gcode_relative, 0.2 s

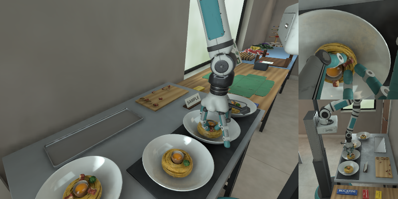R 284 4 65, 0 0 -100, 94 34 0, 22, tips 0 -18 147, 110 -36 131, 12 16 147, -11 15 147, -110 -36 132. Base. Camera 201 557 456, 51 -73 -46, -83 -56 -3

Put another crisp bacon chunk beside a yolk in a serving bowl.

G91 G1 X14.8 Y-7.8 Z16.4 A0.4 B-0.1 C-1.0 S21.6
M100 (index) 1.9 -0.7 -1.1
M100 (little) -1.9 0.2 -1.1
